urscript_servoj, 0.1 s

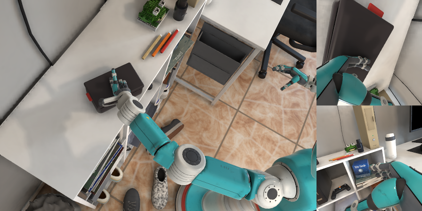R joints 27 53 -15 117 -92 41 -132, 370 -104 69, 3 93 -38, 100 0 8, 63, tips 10 -8 81, 14 69 82, 3 70 83, -8 70 80, -19 69 68. L joints -60 115 46 48 -28 27 -46, 478 457 105, 99 6 13, -13 -1 99, 62, tips 10 7 81, 16 -70 82, 5 -60 85, -6 -26 43, -14 -25 39. Torso joints 294. Camera 72 533 917, 32 -21 -92, -26 -96 13
servoj([0.4714, 0.9259, -0.2563, 2.0409, -1.6104, 0.7181, -2.3089]) # right
rq_move(0) # right
set_thumb([0.010, -0.008, 0.081]) # right
set_index([0.014, 0.069, 0.082]) # right
set_middle([0.003, 0.070, 0.083]) # right
set_ring([-0.008, 0.070, 0.080]) # right
set_little([-0.019, 0.069, 0.068]) # right
servoj([-1.0475, 2.0108, 0.8036, 0.8339, -0.4943, 0.4688, -0.7970]) # left
rq_move(4) # left
set_thumb([0.010, 0.007, 0.081]) # left
set_index([0.016, -0.070, 0.082]) # left
set_middle([0.005, -0.060, 0.085]) # left
set_ring([-0.006, -0.026, 0.043]) # left
set_little([-0.014, -0.025, 0.039]) # left
set_torso([0.294])

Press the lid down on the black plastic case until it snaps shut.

servoj([0.4764, 0.9259, -0.2578, 2.0415, -1.6132, 0.7203, -2.3036]) # right
servoj([-1.0562, 2.0032, 0.8114, 0.8489, -0.4881, 0.4520, -0.8077]) # left
rq_move(0) # left
set_index([0.016, -0.069, 0.082]) # left
set_middle([0.001, -0.085, 0.075]) # left
set_ring([-0.006, -0.026, 0.042]) # left
